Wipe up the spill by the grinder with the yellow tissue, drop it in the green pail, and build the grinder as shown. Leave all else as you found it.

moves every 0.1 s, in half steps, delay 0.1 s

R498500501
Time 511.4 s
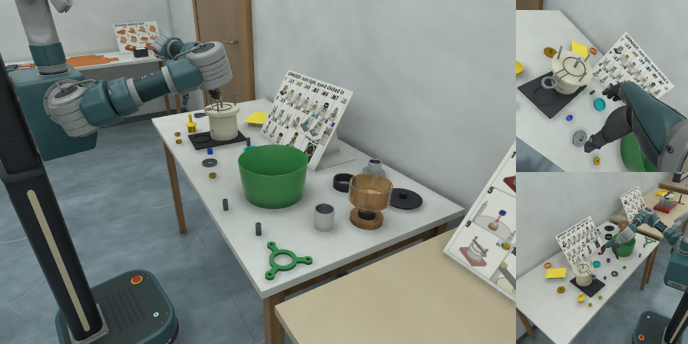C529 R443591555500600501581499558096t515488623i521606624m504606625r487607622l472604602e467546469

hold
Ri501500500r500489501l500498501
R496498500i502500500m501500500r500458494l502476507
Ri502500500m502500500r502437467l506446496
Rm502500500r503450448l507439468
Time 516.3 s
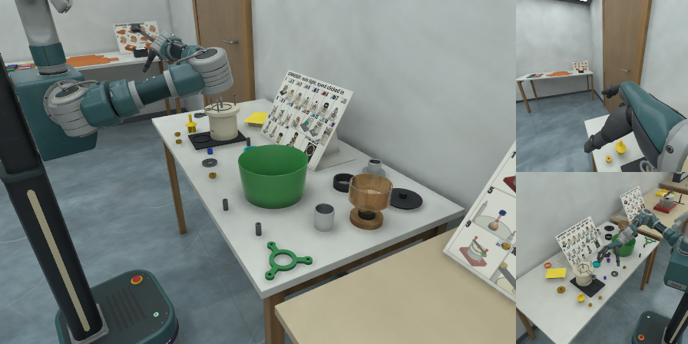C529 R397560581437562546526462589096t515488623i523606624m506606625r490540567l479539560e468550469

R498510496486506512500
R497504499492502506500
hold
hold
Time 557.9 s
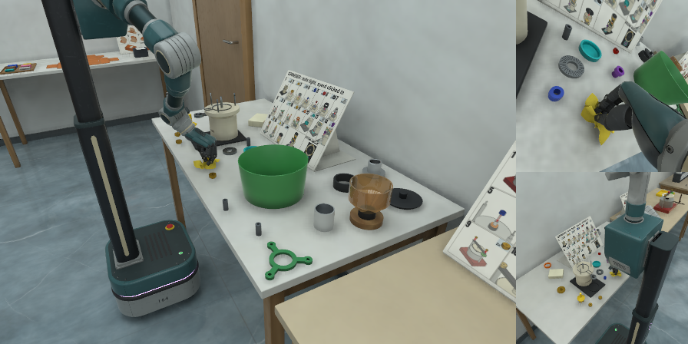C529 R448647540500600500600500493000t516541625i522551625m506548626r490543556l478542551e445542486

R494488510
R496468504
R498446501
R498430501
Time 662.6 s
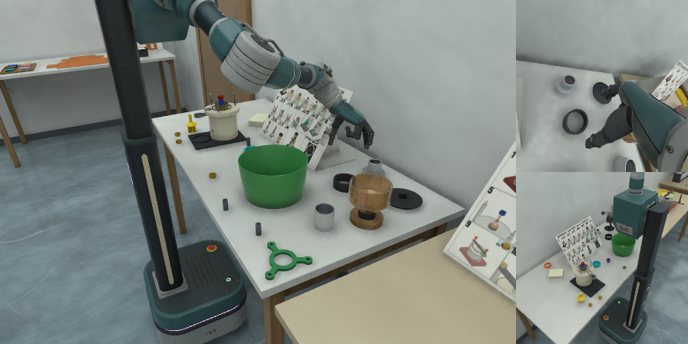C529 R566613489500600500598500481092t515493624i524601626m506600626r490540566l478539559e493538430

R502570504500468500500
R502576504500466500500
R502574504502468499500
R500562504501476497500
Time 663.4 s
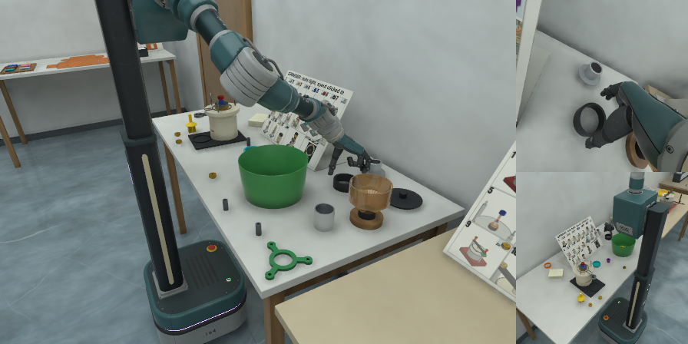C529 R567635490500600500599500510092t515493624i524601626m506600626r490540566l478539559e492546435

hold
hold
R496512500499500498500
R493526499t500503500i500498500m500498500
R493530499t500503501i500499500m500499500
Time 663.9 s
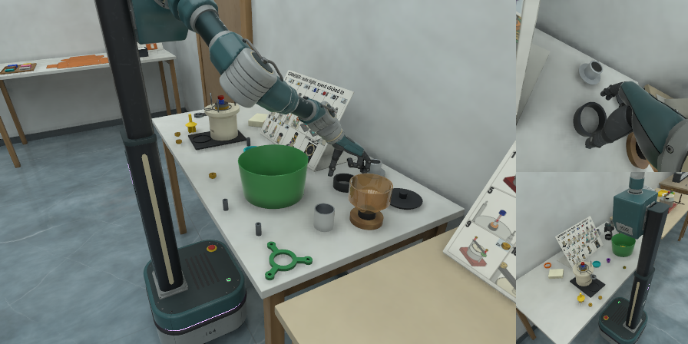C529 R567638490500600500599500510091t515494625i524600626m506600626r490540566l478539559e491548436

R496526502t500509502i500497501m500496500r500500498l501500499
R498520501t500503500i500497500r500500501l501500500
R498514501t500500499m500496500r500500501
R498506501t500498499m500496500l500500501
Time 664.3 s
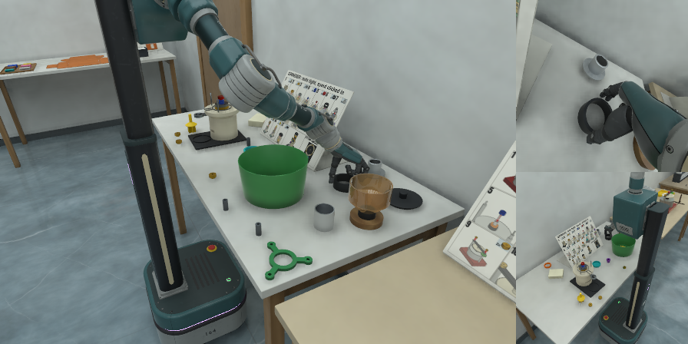C529 R567643490500600500599500510081t515499625i524596626m506596626r490540566l479539559e491551438

Rt500501499i500498499m500496499
Rt500503500i500497500m500496500
Rt500503500i500496500m500495500
Rt500504500i500495500m500495500
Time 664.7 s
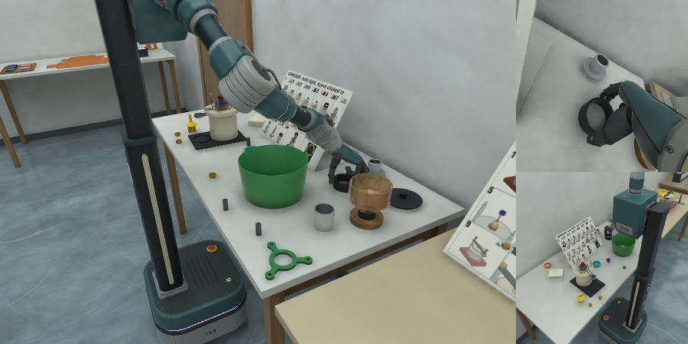C529 R567643490500600500599500510076t515501625i524593626m506591625r490540566l479539560e491551438

Rm500495500
Rt500498500i500496500m500499500
Rt500498500i500495500
hold
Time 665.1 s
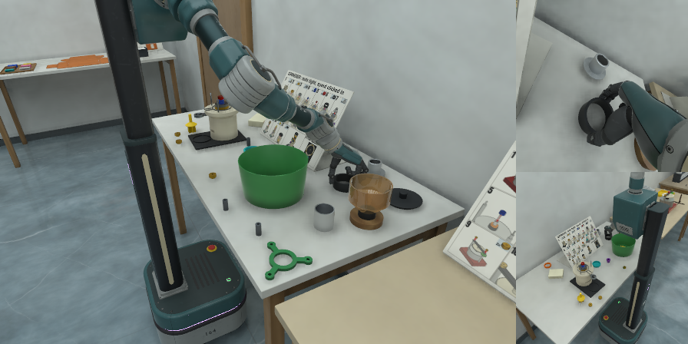C529 R567643490500600500599500510073t515500625i524588625m506588625r490540566l479539560e491551438

Ri500501500
Rt500509501i500497500m500496500r500500499l500500499
Rt501518501i499493500m500492499r500500497l501500497
Rt501523500i499489500m500489499
R496498502r500500497l501501497
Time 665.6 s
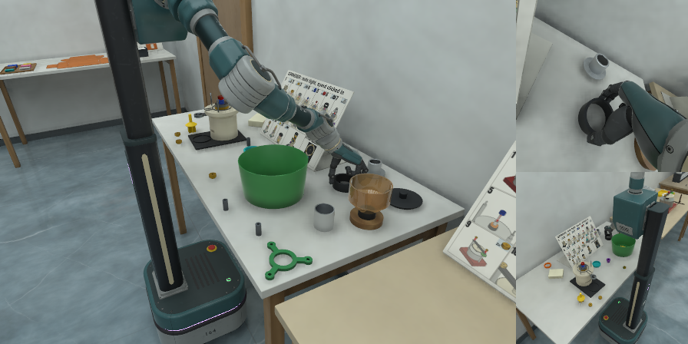C529 R567643490500600500599500510069t515502625i524587625m506587625r490540564l479539558e491551438

Ri499488499m500489498r500500497l501500497
Rr500500497
Rr500500497l500500498
Rt500522499i499489500r500500497l500500498
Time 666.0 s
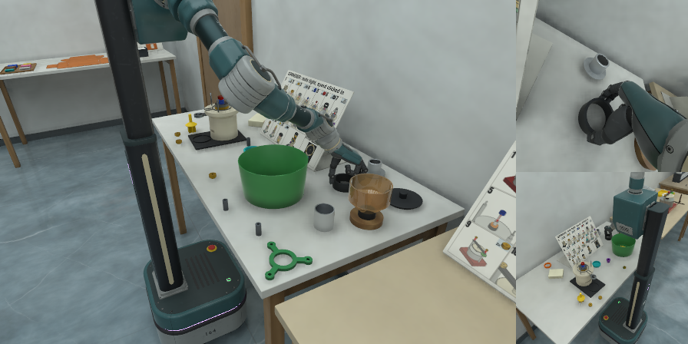C529 R566643490500600500599500510068t515502625i524586625m506586625r491540561l480539555e491551438

R498486501e508486494
R498466501500498500500i499490500r500501498l500501498
R496440504500490500500
R488420511500480500500
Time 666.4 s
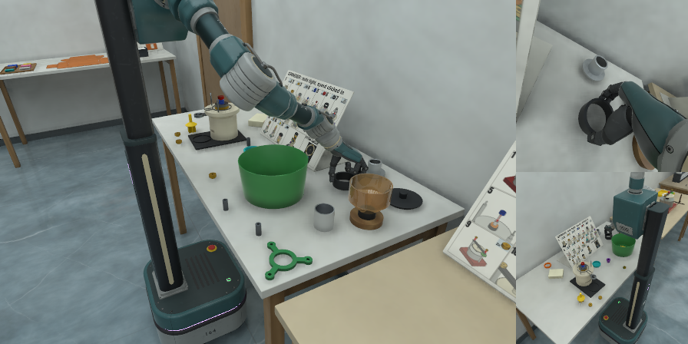C529 R567639490500600500599500512068t515502625i524586626m506586625r491540558l479540552e492546435

R477408521500474500500m500490499r499501499l500501499
R464406534500470500500
R451416549501468502500
R441430561501468502500r500501499l500501499
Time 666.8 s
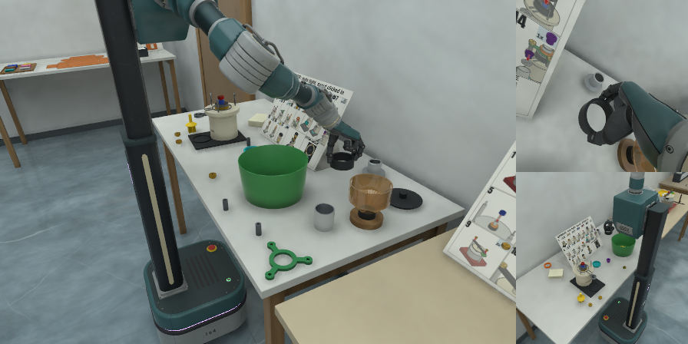C529 R561620496501600500595499531068t515503625i524586626m506586625r490541557l479541551e493533427

R432444570501468502500
R428456575500468500500
R424466576500468500500
R422474580501468502500
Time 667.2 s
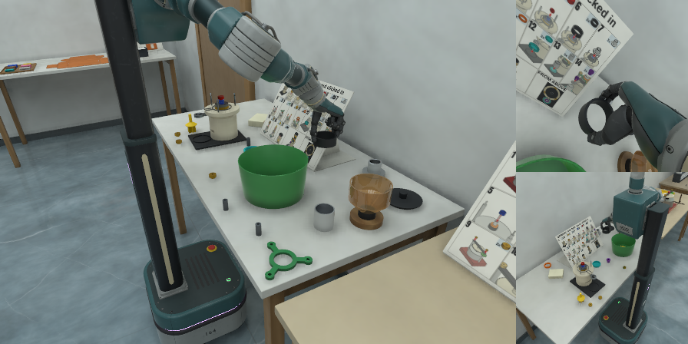C529 R547609510501600500586499552068t515503625i524586626m506586625r490542556l478542550e494531427

R422478580501468502500e514516518
R424478579500468500500
R424478579500468500500
R422478580501468502500
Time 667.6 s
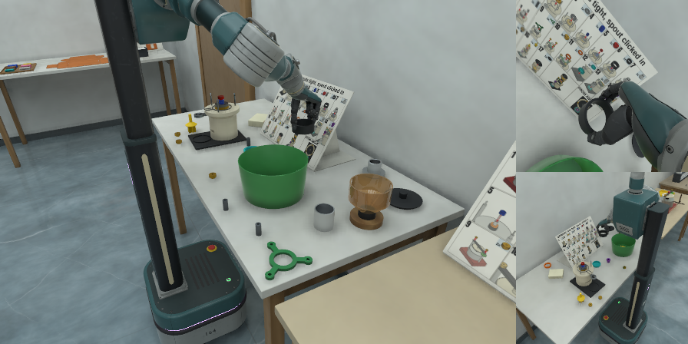C529 R531604527501600500571499570068t515503625i524586626m506586625r490542556l478542550e496537431

R422478580501468502500
R423476582500468500500
R422478580498468501500
R422478580501468502500t502521499r500501499
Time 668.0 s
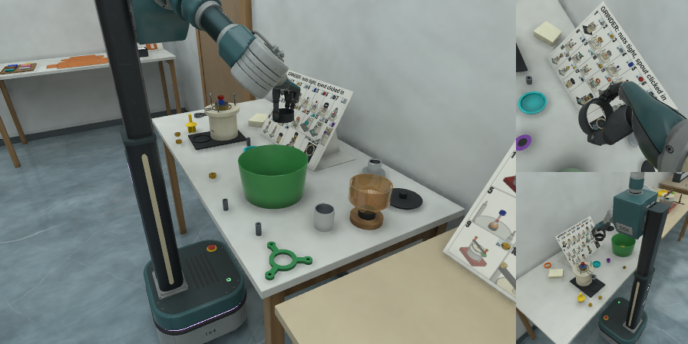C529 R517600541501600500555500583068t515503625i524586626m506586625r490542556l478542550e499544438

R422478580501468502500e522538565
R421478578500468500500e524536573
R424476579500470500500
R422476580500470500500
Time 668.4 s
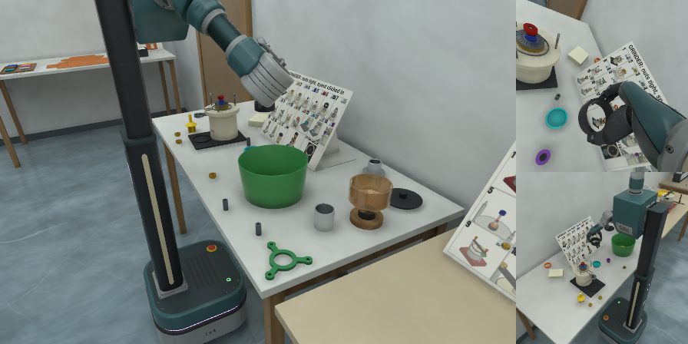C529 R499595560501600500532500595068t515502625i524586626m506586625r490543556l478542550e504555458

R422478580500468500500
R421478578501468502500
R424478579501468502500
R424478579500468500500
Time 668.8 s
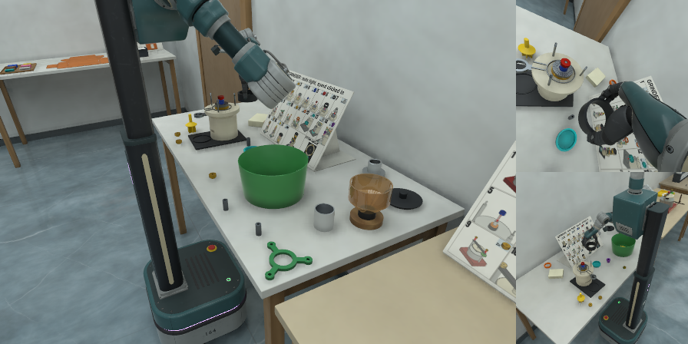C529 R483590577500600500510500600068t515502625i524586626m506586625r490543555l478542550e507562479

R424478579500468500500e506506609
R421478578500470500500e502500609
R426488576500470500500
R430506569500470500500
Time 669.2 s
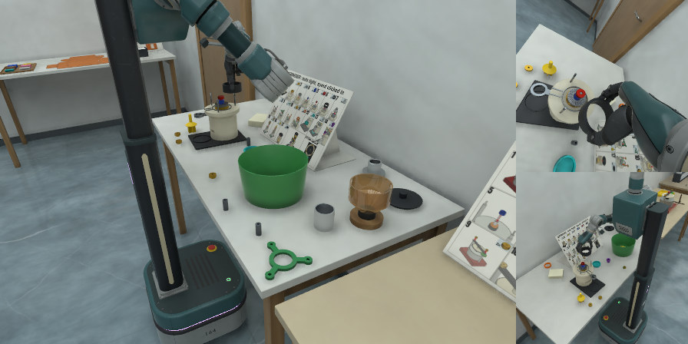C529 R467586593501600500487500599068t515502625i524586626m506586625r490543555l478542550e506563502

R448522551501478502500
R472534525503488501500
R492534506501494502500
R499518498
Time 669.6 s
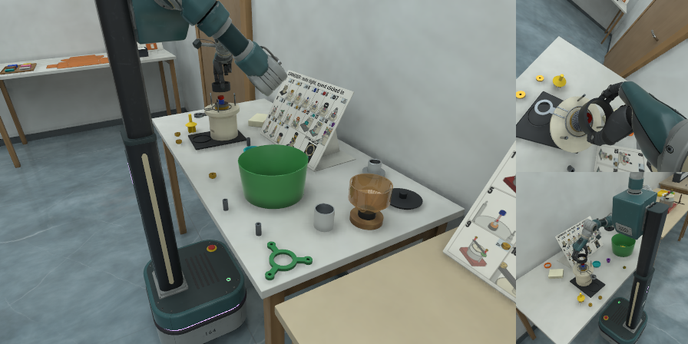C529 R458591602500600500473500596068t515502625i524586626m506586625r490543555l478542550e503564509

hold
R497498499502500499500t500521500
hold
hold
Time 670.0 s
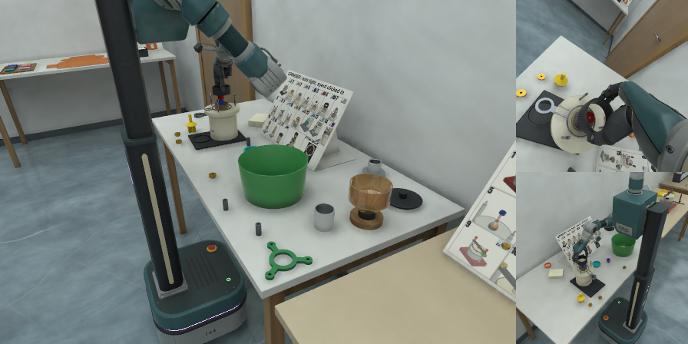C529 R459592602500600500472500596068t515502625i524586626m506586625r490543555l478542550e503564508

R496514500
R493526499
R491532500
R493530499
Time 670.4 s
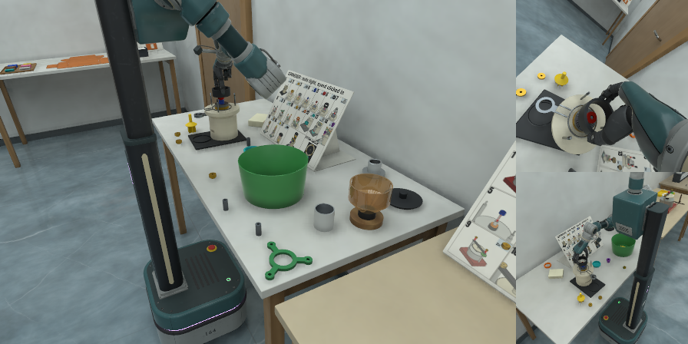C529 R458595602500600500472500596068t515502625i524586626m506586625r490543555l478542550e503565508

R496530500
R497530499
R497524499
R497518499
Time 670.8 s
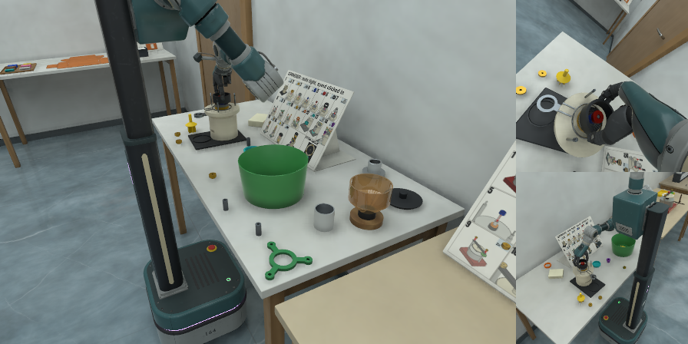C529 R458602602500600500472500596067t515503625i524584626m506587625r490543555l478542550e500567505

R498512501
R498512501
hold
hold
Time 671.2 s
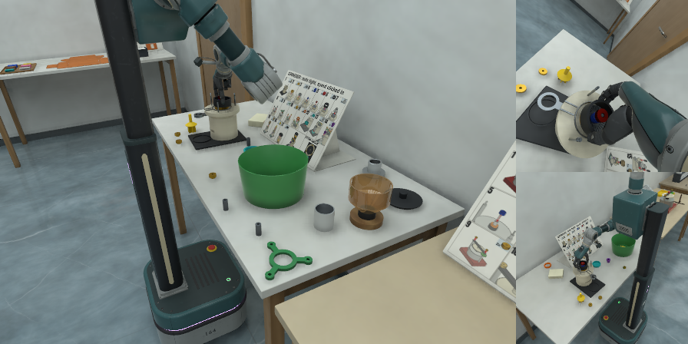C529 R457605602500600500472500596067t515503625i524584626m506587625r490543555l478542550e500568505

R498500501
hold
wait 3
R498502501
hold
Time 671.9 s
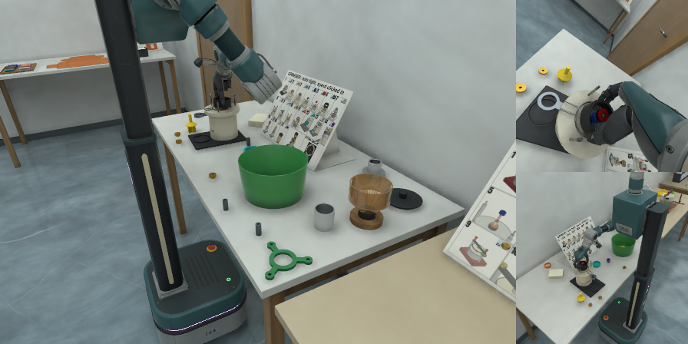C529 R458605602500600500472500596067t515503625i524584626m506587625r490543555l478542550e500568505

hold
hold
R497510499
R495520498
R496518497
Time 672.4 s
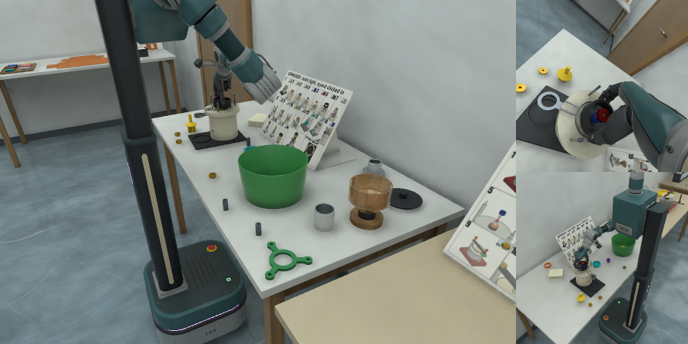C529 R457607602500600500472500596067t516503625i524584626m506586625r490543555l478542550e499568504

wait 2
Rt499516500i499494500m500492499
Rt499506500i500498500m500497500
Rt500499500i500501500m500501500
Rt500499500i500501500m500501500
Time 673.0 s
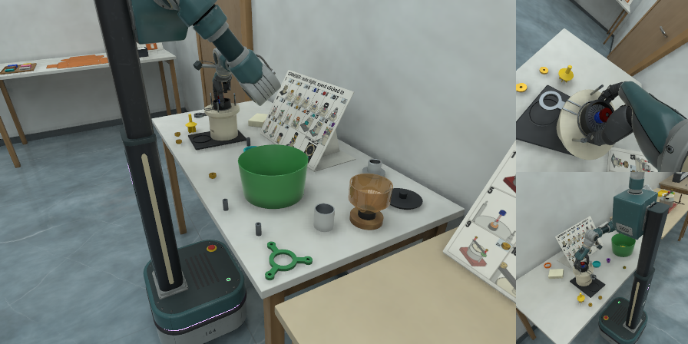C529 R457607602500600501472499596070t516501625i524585626m506587625r490543555l478542550e499569504

Rt500499500i500502500m500502500
Rt499498500i500502500m500502500
Rt499494500i499507500m500507500r500499502l500499501
Ri499510500m500508500l500499503
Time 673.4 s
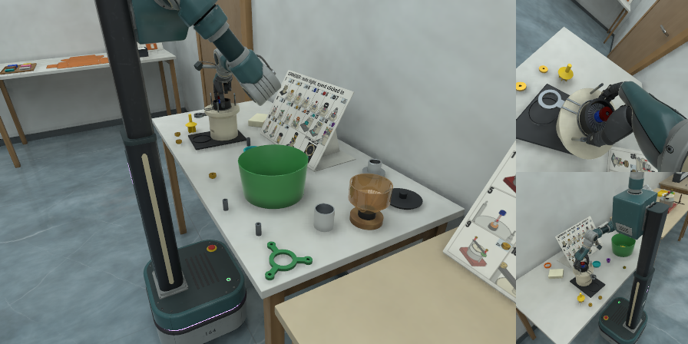C529 R457608602500600500472500596074t516499625i524587626m506589625r490543556l478542550e499569504

Rt500498500r500499505l501497504
Rt500501500l501498505
Rt500503500r500499507l500499503
Rl500500502
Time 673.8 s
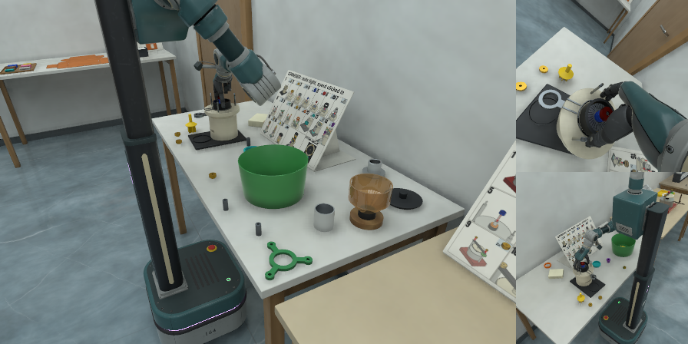C529 R457608602500600500472500596085t515496625i523597626m506596625r490541562l479539556e499569504

R496494502t500501500r500499503l500500502
R496476502r500500502l501499502
R498454501t500502500i500498500m500497500l500500503
R504432496t500508500i500493500m500491500l500500502
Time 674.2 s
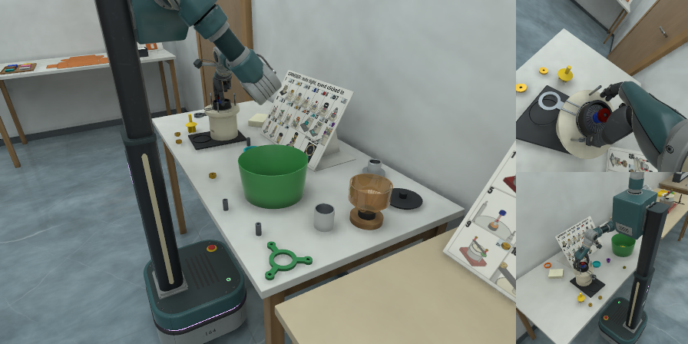C529 R457603602500600500472500596083t515498625i523596626m506596625r490540566l479538558e500568505

R513426487499504498500t500511500i500489500m500488501
R540454460497512499500t500510500i500490500m500495501
R566490435498520501500t500503500i500496500m500495500
R578510420500524500500t499503500i500497500e526484393
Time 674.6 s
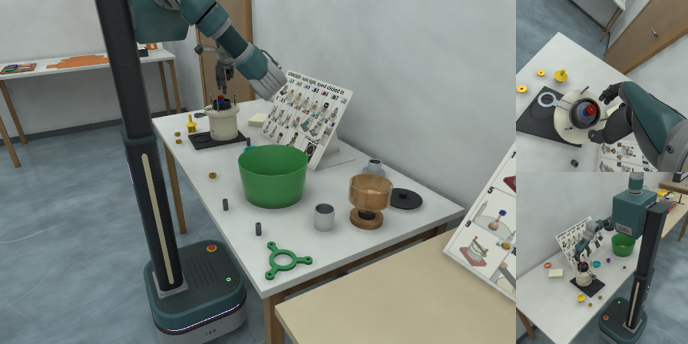C529 R465594594500600500480500598062t516508625i523585626m506586626r490541566l478539559e505565498

R580512419500524500500t500503500i500499500m500496499e520480389
R581512421500524500500t499500500m500499500e511476389
R579512422500524500500t500503500i500498500m500498500
R579512422499524498500t500510499i500494499m500495499r500500497l501501498
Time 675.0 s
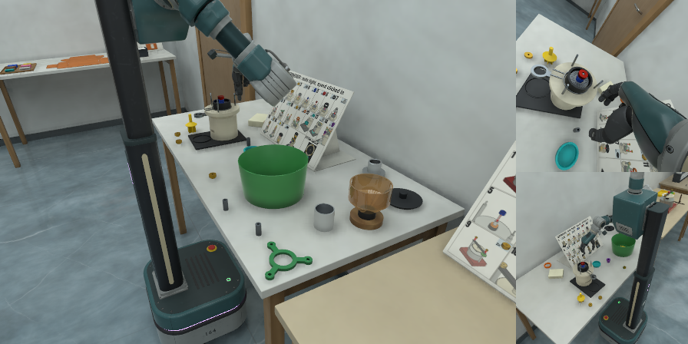C529 R483596577500600501498499600058t515510625i523584626m506583625r490541566l478539559e508560474

R579512422497524499500t500502500i500499500m500499500r500499500l501500500
R579510422500524500500t500497500i500502500m500502500r500500501l500500501
R579512422500524500500
R579512422499524498500
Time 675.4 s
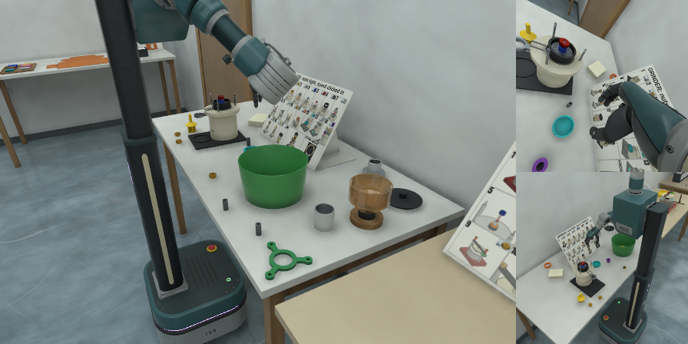C529 R500599560500600500515500599056t515511625i523583625m506583625r490540566l479539560e506551454

R579512422499524498500
R579510422500524500500
R581510421500524500500
R581510421500524500500
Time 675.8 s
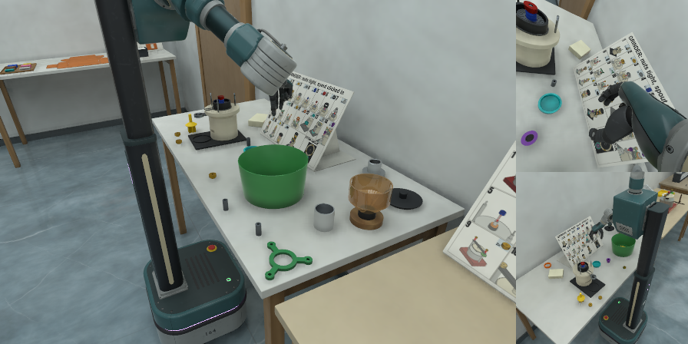C529 R518601543500600500532500595058t515510625i523583625m506583625r490541566l478539560e502540439

R581510421499526498500
R579512422499526498500
R579510422499524498500
R579510422500524500500
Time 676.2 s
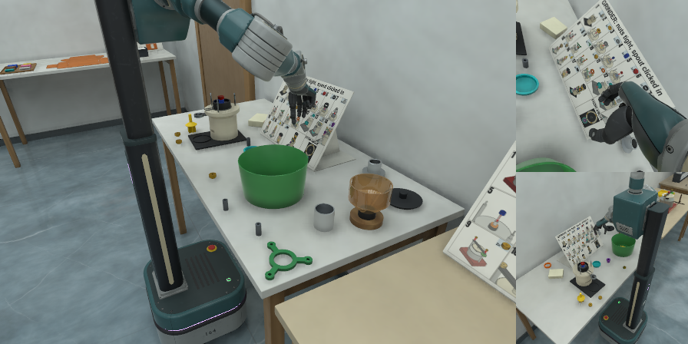C529 R535603526500600500549500587058t515510625i523583625m506583625r490541566l478539560e499530430

R579510422500524500500
R580512423500524500500e497468486
R584512426499524498500
R589514432499522498500
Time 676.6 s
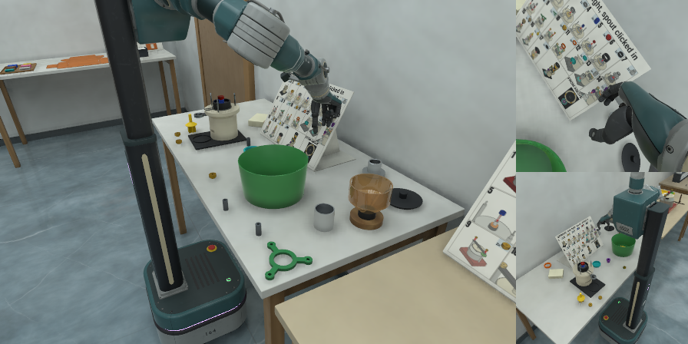C529 R553606510500600500563500578058t515510625i523583625m506583625r490541566l478539560e498524427

R591518440499518498500
R596522456
R598528473500504500500
R599534501
